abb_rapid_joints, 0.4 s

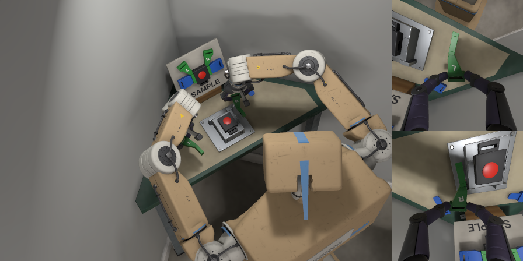R joints 113 1 -118 68 -71 21 83, 499 -131 94, 14 -4 -99, 28 96 0, 29, tips 0 -22 145, 0 24 146. L joints 115 0 -118 68 -72 32 90, 459 114 103, -1 0 -100, -38 92 1, 29, tips 0 20 145, 0 -25 146. Torso joints 482. Base. Camera -305 403 1877, 39 -18 -90, -55 -83 -8
T_ROB_R: MoveAbsJ [112.6,0.8,-117.7,67.6,-71.4,21.2,82.7], vmax, fine, tool0;
T_ROB_R: g_MoveTo 29.0;
T_ROB_R: Set_thumb [0.0,-21.7,145.2];
T_ROB_R: Set_index [0.0,23.9,145.8];
T_ROB_L: MoveAbsJ [114.7,-0.4,-118.1,68.5,-72.4,31.9,90.3], vmax, fine, tool0;
T_ROB_L: g_MoveTo 29.0;
T_ROB_L: Set_thumb [0.0,20.2,145.3];
T_ROB_L: Set_index [0.0,-25.4,146.2];
Set_torso [481.9];
Set_base [0.0,0.0,0.0];

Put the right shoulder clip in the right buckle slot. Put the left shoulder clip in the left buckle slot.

T_ROB_R: MoveAbsJ [111.1,-3.8,-120.3,60.5,-70.1,23.6,83.9], vmax, fine, tool0;
T_ROB_R: g_MoveTo 14.1;
T_ROB_R: Set_thumb [0.0,6.8,131.5];
T_ROB_R: Set_index [0.0,-18.1,123.8];
T_ROB_L: MoveAbsJ [114.2,-0.1,-117.8,68.9,-72.0,30.8,91.1], vmax, fine, tool0;
T_ROB_L: g_MoveTo 14.3;
T_ROB_L: Set_thumb [0.0,-7.7,131.4];
T_ROB_L: Set_index [0.0,17.5,123.5];
Set_base [0.1,-0.1,0.0];
